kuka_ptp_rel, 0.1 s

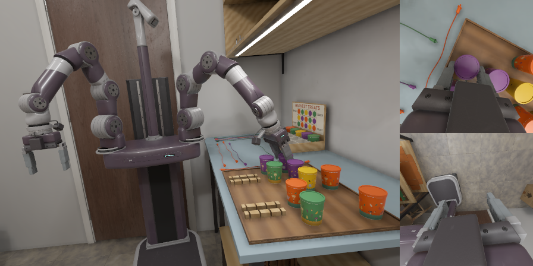R joints 35 -8 23 122 0 43 -35, 274 -340 129, 0 0 -100, 0 -100 0, 94. L joints 41 3 48 88 -39 33 88, 319 514 70, -5 40 -91, 99 13 0, 54. Torso joints 604. Base. Camera 1031 80 347, -97 15 -20, 17 98 -8

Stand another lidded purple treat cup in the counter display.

L: PTP_REL {A1 0.18, A2 -0.35, A3 0.01, A4 0.32, A5 0.03, A6 -0.06, A7 -0.19}
L: GRIP(51.5)
